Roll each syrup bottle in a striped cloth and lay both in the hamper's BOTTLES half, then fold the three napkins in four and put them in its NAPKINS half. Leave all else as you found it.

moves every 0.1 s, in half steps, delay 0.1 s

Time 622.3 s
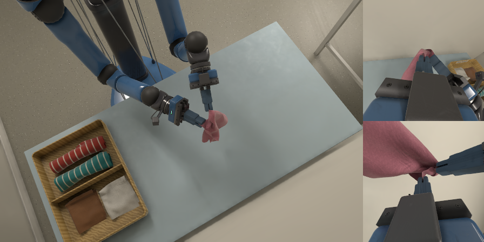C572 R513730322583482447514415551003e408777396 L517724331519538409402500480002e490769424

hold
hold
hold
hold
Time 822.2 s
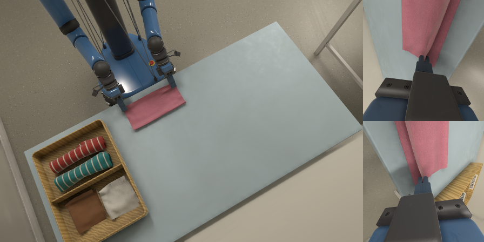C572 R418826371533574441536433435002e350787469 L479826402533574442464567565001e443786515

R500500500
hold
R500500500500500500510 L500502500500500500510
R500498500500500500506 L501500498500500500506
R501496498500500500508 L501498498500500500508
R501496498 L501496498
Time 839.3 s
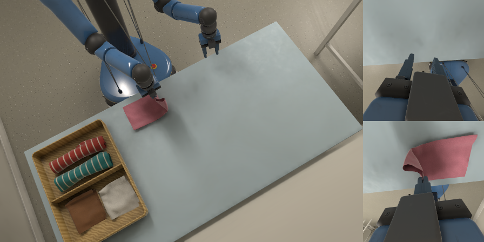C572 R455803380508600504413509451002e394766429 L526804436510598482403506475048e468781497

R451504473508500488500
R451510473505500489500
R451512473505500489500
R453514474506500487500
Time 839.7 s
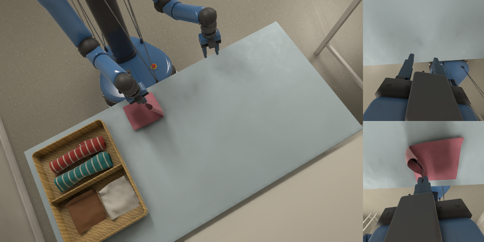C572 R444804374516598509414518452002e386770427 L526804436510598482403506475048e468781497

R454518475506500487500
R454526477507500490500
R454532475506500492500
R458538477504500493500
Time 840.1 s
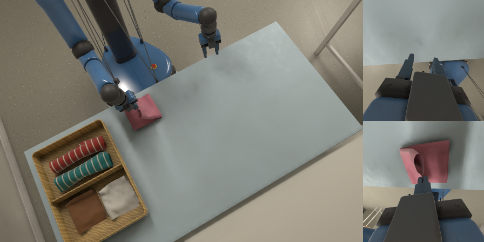C572 R433809367525596515417529453002e376772425 L526804436510598482403506475048e468781497

R464540482503500495500
R472538484
R478536487
R482534491
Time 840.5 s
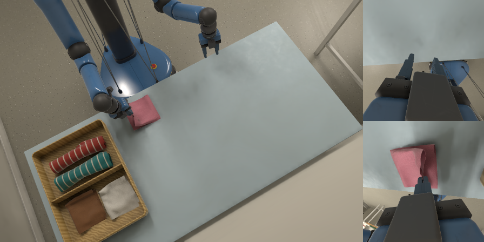C572 R426818364528595516417532454002e373773424 L526804436510598482403506475048e468781497

R486532493
R487528494499500502500
R491520496
R495510497
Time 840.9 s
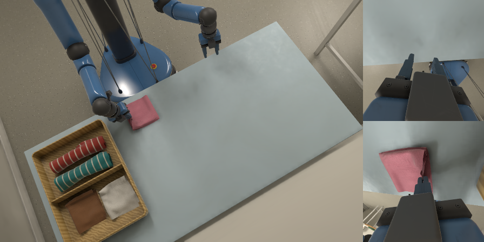C572 R424824362527595516417531453002e372774424 L526804436510598482403506475048e468781497

hold
hold
hold
R499500502499500502510
R499500502498500504512
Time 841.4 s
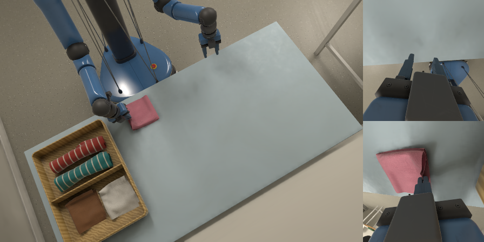C572 R423825362526595515417530453002e371774424 L526804436510598482403506475048e468781497

R498500499496500503500
R496500498496500503519
R496500498498500504500
R496500498497500505500
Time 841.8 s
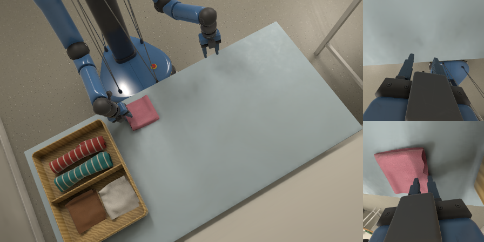C572 R423825362524596513416528453023e372774425 L526804436510598482403506475048e468781497

R495500497496500509500
R491500496495500511500
R490500493494500513500
R487500494494500513500
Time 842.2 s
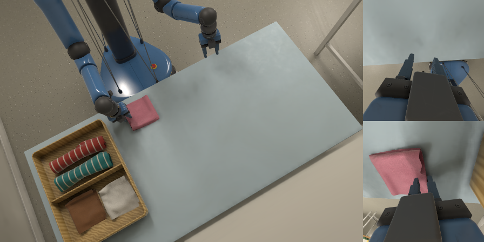C572 R421825361518598510415520452023e372774425 L526804436510598482403506475048e468781497

R487500494492500512500
R491498496493500510500
R497486501496500507500
R500470504497500505500
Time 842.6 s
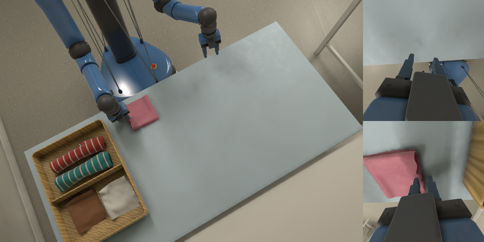C572 R419824360509599505413511451023e374774426 L526804436510598482403506475048e468781497

R503460508
R503460513499500502503 L498500499
R501470516494496504500 L494500495
R498484517487490504506 L486500488502498501500
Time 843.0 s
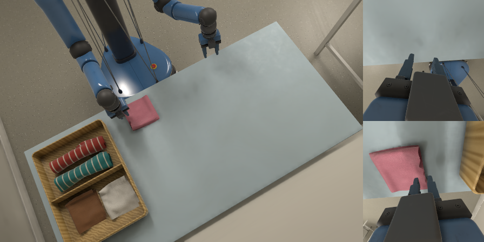C572 R420816362507600502414507450023e374775428 L526804436510598482403506475048e467781496

R495490522482484504500 L478502482
R494490526479482505503 L473502478502496501500
R493490528479482507500 L469502473502496501500
R494492530476480508503 L464502469501496503500
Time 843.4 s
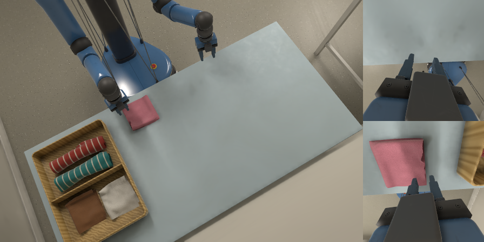C572 R419814367504599489420497440031e372778434 L521805431510598484404505473048e466781495

R493492532476480508500 L459502466503496504500
R492492534476478508503 L457504465
R490494533474478507500 L458504463502496501500
R490494533474478507503 L456504462502496501500
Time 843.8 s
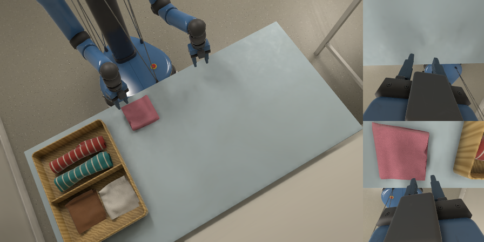C572 R417812374502596471431480430037e367783446 L512806424509599486405504471048e464780492

R492494534474480507500 L456502462503496504500
R493494532474480507503 L456504462503496504503
R494498530476480508500 L456504462501496503500
R494500530477480506504 L454504459502496501500
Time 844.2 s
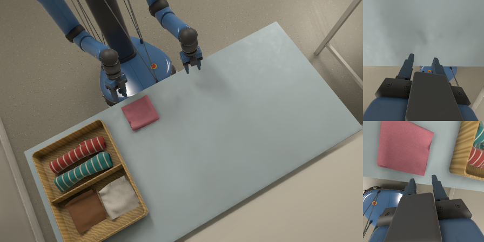C572 R415811381502588453444462426043e359786458 L503807415508599488406504467048e462779487

R492502529477480506500 L453504456504496502500
R492504529476480508503 L449506454503494504500
R493506532476480508500 L448506452503494504500
R493506532475478505503 L448506452503496504500
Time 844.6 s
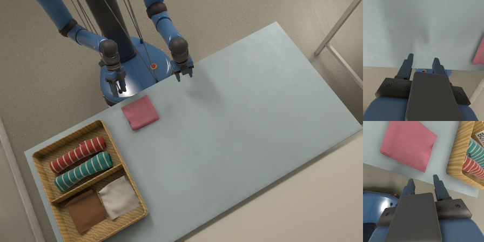C572 R413812389507577437460444428050e345787470 L490809404506599491407503463051e460777480

R494506530475478505500 L446504451503496504500
R494508530476480508504 L446506452503494504503
R494508530476480508500 L445506454503494504500
R496510530477480506503 L445506454503496504504
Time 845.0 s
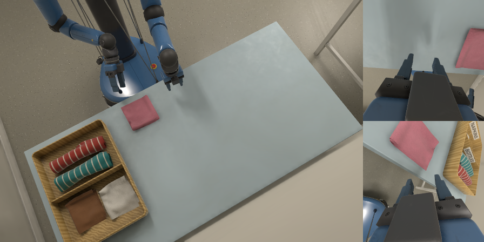C572 R412813395513566426473431433057e335785474 L480810395505600494408502460051e457774473

R498510526477480506500 L446506457502496501500
R498510521477480506500 L446508460502494501500
R499514520474480507500 L446510461503496504500
R502518519474480507505 L445512463503496504500
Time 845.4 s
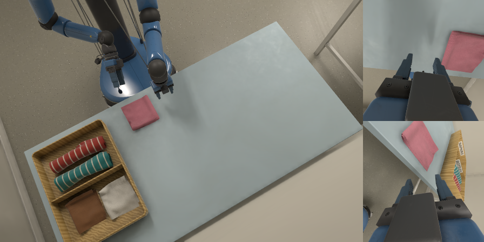C572 R411816400522552418486418444060e324782476 L468812385504600496410502457055e454769466

R504522518477480506500 L442516464501496503500
R504526518476478508500 L437518464501496503500
R505528516474478507500 L439518465502496501500
R505528516477480506504 L444516465502496501500
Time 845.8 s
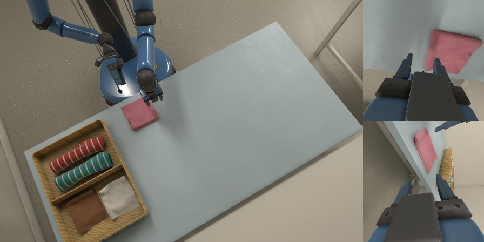C572 R412821404533537414499408460065e318780475 L455815377502600498411501454055e449764459

R505526516477482506500 L448516469501498503500
R504522513479482507503 L453514474501498503500
R504518511482484504500 L463512479501498503500
R503514508487486504500 L475508483502498501500
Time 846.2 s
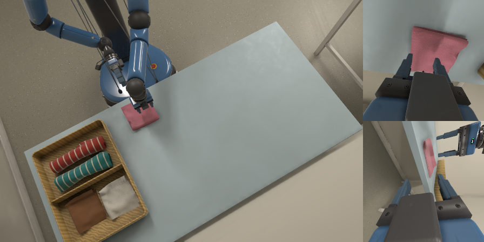C572 R413827407545523414508403478072e316780474 L443819370500600500412500452055e444756450

R502506505492492503500 L487504491
L495500497
hold
R502500501
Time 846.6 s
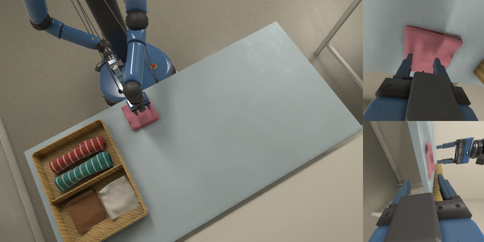C572 R414828408548521415510402482072e316780474 L441820369501600500413501451055e443753448

hold
R500500500
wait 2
L503500499
hold
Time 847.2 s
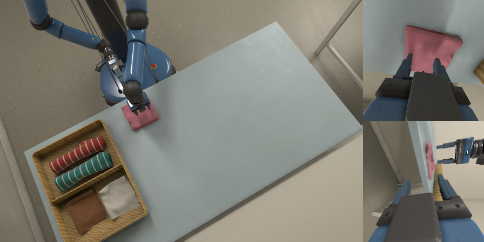C572 R414828408548521415510402482072e316780474 L441820369500600500413501451055e443753448

L500498500
hold
L497506501
L498516499
L498524499
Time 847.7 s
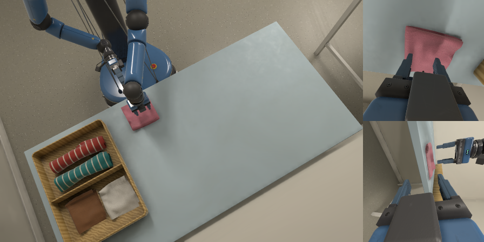C572 R414828408548521415510402482072e316780474 L441820369500600500413501451055e443753448

L498528499
L498526499
L500518500
L500510500
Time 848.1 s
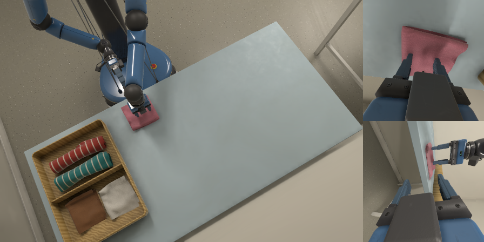C572 R414828408548521415510402482072e316780474 L441827368500600501413501451055e443751446

L500508500
L500508500
L500506500
L499504502
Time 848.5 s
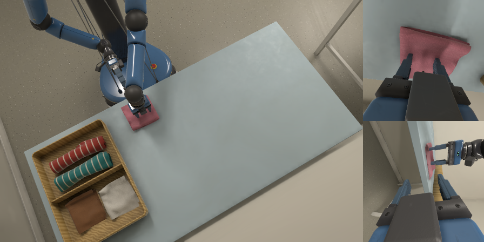C572 R414828408548521415510402482072e316780474 L441828368500600500413501451055e443750446

L497502505
L495502511
L493502514
L491500518
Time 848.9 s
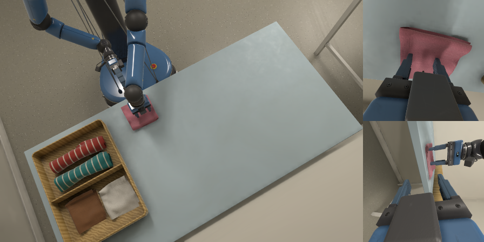C572 R414828408548521415510402482072e316780474 L440829369501600500413501451055e442752447

L489502521
L488502523
L487500522
L486500524
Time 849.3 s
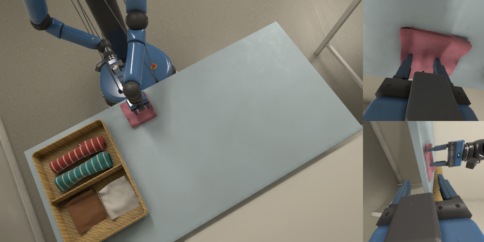C572 R414828408548521415510402482072e316780474 L438829374501600500413501451055e441758453

L486502524
L488500523
L488500523
L489502521
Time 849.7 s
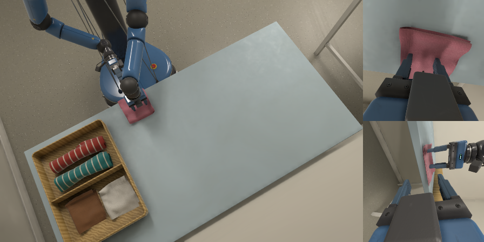C572 R414828408548521415510402482072e316780474 L435829379501600500413501451055e440764458

L491500518
L490500515
L492502512
L496500507
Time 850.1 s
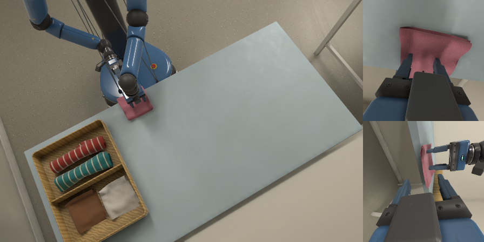C572 R414828408548521415510402482072e316780474 L433829383501600500413501451055e440767462

hold
hold
hold
hold
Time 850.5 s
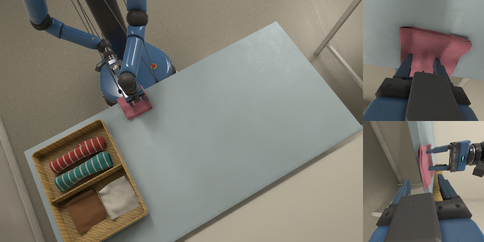C572 R414828408548521415510402482072e316780474 L432829384501600500413501451055e439768463

hold
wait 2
R508502484500500500503
R518504469500500500504
R522504462
